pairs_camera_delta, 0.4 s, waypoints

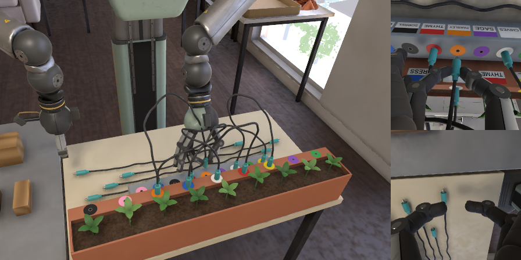R -371 53 874, -8 77 64, -36 -62 70, 24, tips 0 -22 129, 23 102 129, 0 20 130, -23 100 131. L 27 79 842, 10 97 23, 95 -17 28, 7, tips 0 13 144, 23 -78 145, 0 -11 146, -23 -79 145. Base. Camera 711, 7 -76 -64

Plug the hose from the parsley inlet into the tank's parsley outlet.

R: position x=+0 y=-1 z=+1 rotation rx=-0.3 ry=+0.2 rz=-0.3 grip=-1 thumb thumb_x=+0 thumb_y=+0 thumb_z=+0 index index_x=+0 index_y=+1 index_z=+0 middle middle_x=+0 middle_y=+0 middle_z=+0 ring ring_x=+0 ring_y=+2 ring_z=-2 | L: position x=+4 y=+11 z=-4 rotation rx=-0.2 ry=+0.0 rz=+0.0 grip=-7 thumb thumb_x=+0 thumb_y=-26 thumb_z=-15 index index_x=+0 index_y=-1 index_z=-1 middle middle_x=+0 middle_y=+41 middle_z=-29 ring ring_x=+0 ring_y=+0 ring_z=+0 | base forward=+0 left=+0 turn_left=+0.0
